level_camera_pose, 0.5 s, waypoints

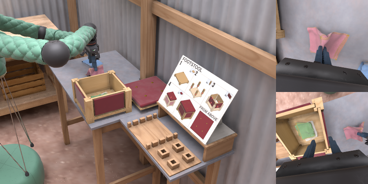R -274 851 1693, 0 100 0, -45 1 89, 44. L -299 1039 1963, 14 96 -25, -46 29 84, 3. Base. Camera 1103, 0 53 85, 100 -1 0
R431713673500600500455501589044 L425760741514596475454529584003 B500500500

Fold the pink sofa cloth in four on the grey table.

L425754739521589460457545578000
